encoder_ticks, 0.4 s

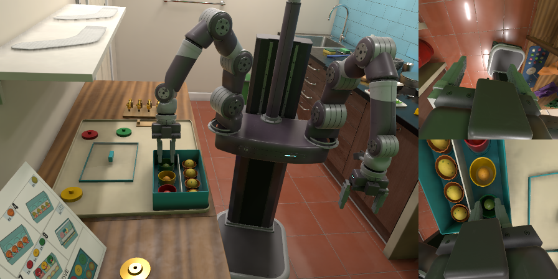R joints 53 -7 33 123 42 30 -105, 289 -367 63, 34 9 -93, 27 -96 0, 31. L joints 16 7 28 116 0 29 -16, 351 272 26, 0 0 -100, 0 -100 0, 94. Torso joints 598. Base. Camera 1191 -152 681, -86 -7 -50, -13 99 8
2649,1966,2427,3447,2528,2385,849,31,2230,2130,2364,3364,2048,2383,1866,94,598,0,0,2048

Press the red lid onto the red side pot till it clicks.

2712,1968,2325,3445,2422,2464,969,31,2229,2116,2393,3346,2048,2385,1867,94,600,0,0,2048
